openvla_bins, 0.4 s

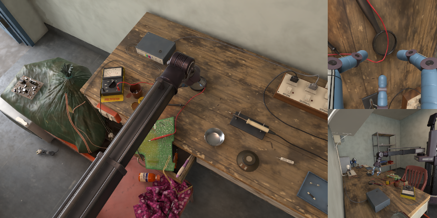R 130 -125 1129, 28 12 95, 85 -50 -18, 61, tips 0 -38 146, 33 19 147, -33 19 147. Camera 1059, -10 -46 -88

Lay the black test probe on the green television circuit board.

91 129 138 139 137 229 111 128 128 128 128 128 128 128 128 128
